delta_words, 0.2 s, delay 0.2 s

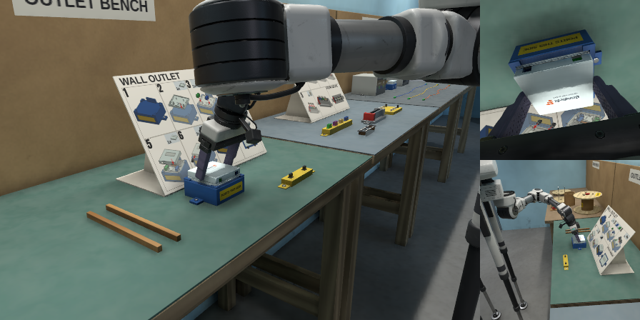R -61 275 784, -28 94 21, -61 0 -80, 85. Base. Camera 1139, 0 31 95, 100 1 0

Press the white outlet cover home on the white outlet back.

R down 1 tipaway 0 open 12
